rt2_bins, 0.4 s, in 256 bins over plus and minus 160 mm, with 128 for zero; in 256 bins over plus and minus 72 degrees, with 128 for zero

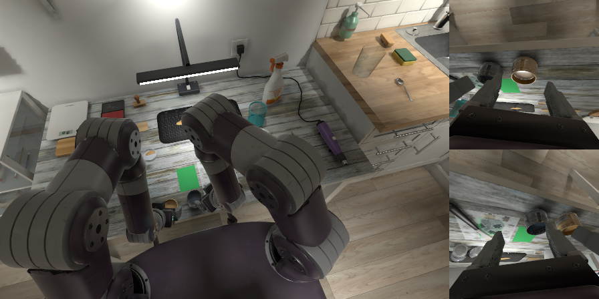R 326 -33 78, 44 25 -86, -50 87 0, 79. L 310 117 77, 49 -14 -86, 28 96 0, 81. Camera 10 -17 869, 53 -13 -84, -24 -97 0

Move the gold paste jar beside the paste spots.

0 128 128 128 128 128 128 41 132 127 125 128 128 128 35
